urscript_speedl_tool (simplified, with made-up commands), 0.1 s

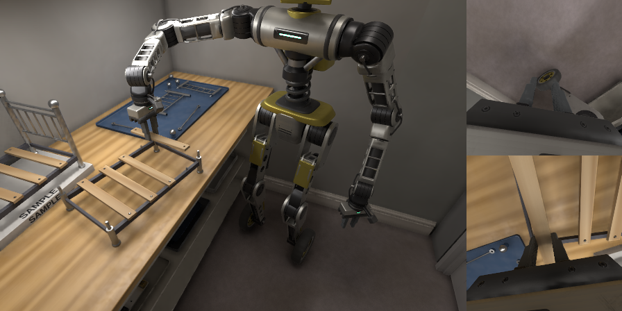R -285 512 778, 1 100 -1, -49 -1 -87, 28. L 491 918 703, 0 100 0, -99 0 -12, 30. Base. Camera 1430, 0 62 79, 100 0 0

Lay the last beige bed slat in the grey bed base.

right: speedl(in_tool([0.074, 0.045, 0.082, -0.03, -0.01, 0.09]), a=5)
right: rq_move(255)
left: speedl(in_tool([0.000, 0.000, 0.000, 0.00, 0.00, 0.00]), a=5)
left: rq_move(185)
set_base([0.000, 0.000, 0.00])
